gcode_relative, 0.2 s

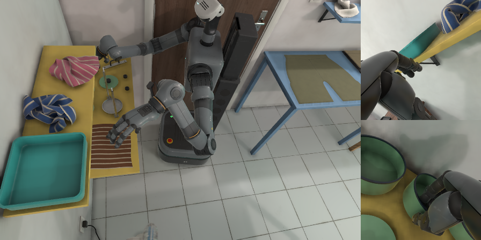R 659 4 43, 0 0 -100, 100 9 0, 0, tips 17 39 123, 24 56 124, 6 52 124, -13 55 121. L 356 579 344, 36 35 -87, -61 -61 -50, 96, tips 17 13 122, 29 -106 123, 6 -107 125, -18 -107 121. Base. Camera 244 965 1026, -9 -56 -82, -99 -4 14

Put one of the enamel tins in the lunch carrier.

T1 G91 G1 X-4.1 Y7.6 Z16.3 A0.1 B0.2 C1.6 S0.0
